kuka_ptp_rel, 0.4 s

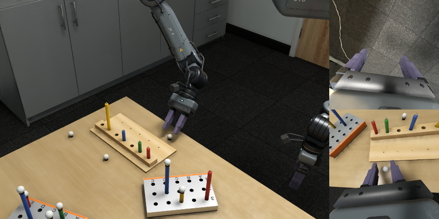R joints 23 76 -101 114 48 -50 -98, 322 -449 788, 65 -31 -69, -43 -90 0, 36. L joints -2 -5 -28 86 -1 -78 102, 383 2 703, 8 -15 -99, -95 27 -12, 94. Torso joints 462. Base. Camera 1294 -296 1594, -79 -15 -59, -19 98 1

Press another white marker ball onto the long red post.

R: PTP_REL {A1 -0.30, A2 -2.03, A3 0.38, A4 -3.47, A5 -1.48, A6 0.77, A7 2.01}
